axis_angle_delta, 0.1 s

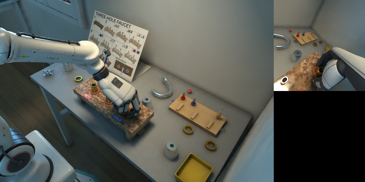R 481 -101 106, 0 0 -100, 27 -96 0, 40, tips 22 34 177, 34 96 178, 9 95 177, -15 61 79, -31 60 73. Base. Camera 86 -519 777, 54 47 -70, 66 -76 -1

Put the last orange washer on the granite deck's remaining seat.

position: 0.0 0.0 0.0; rotation: -0.89 -0.43 -0.16 0.1; gripper: 3.9; thumb: -0.1 0.0 0.0; index: 0.0 0.1 0.0; middle: 0.0 0.1 0.0; ring: 0.1 0.0 0.0; little: 0.1 0.0 0.0
base: 0.0 0.0 0.0
